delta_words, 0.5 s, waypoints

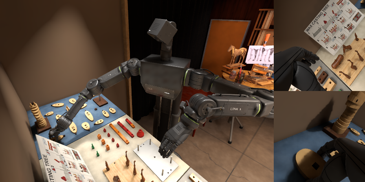R -586 774 670, -20 95 -24, -82 -3 57, 58, tips 13 5 105, 19 76 106, 5 74 106, -8 34 56, -18 33 50. L 127 469 366, 0 100 0, 90 0 43, 81, tips 13 10 103, 18 -89 104, 3 -90 105, -11 -90 102, -24 -88 86. Base. Camera 789, -1 51 86, 100 2 0

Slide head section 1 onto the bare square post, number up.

R near 1 tipaway 0 close 20t501520498i500494500m500489499r500500497l500500498 L right 0 B500500500
